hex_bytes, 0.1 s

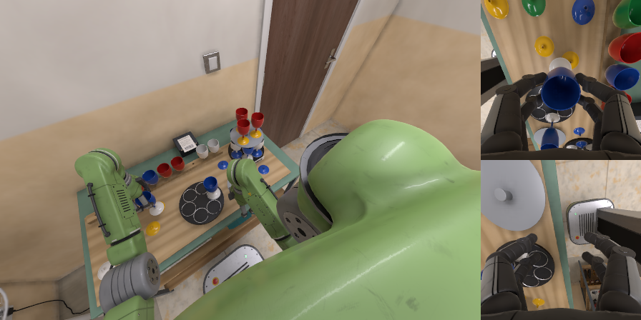R 6 661 241, 0 100 0, 47 0 -88, 73, tips 18 -44 147, 18 44 147, -18 44 147, -18 -44 147. L -381 615 238, 0 100 0, -47 0 88, 41, tips 19 29 146, 18 -29 146, -18 -29 145, -18 29 146. Base. Camera 1619, 0 82 57, 100 0 0

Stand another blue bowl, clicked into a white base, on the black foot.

8057FF8018008008006C88008008008008008008008008008008008007BD806809800800800CAD800800800800800800800800800800800800800800800
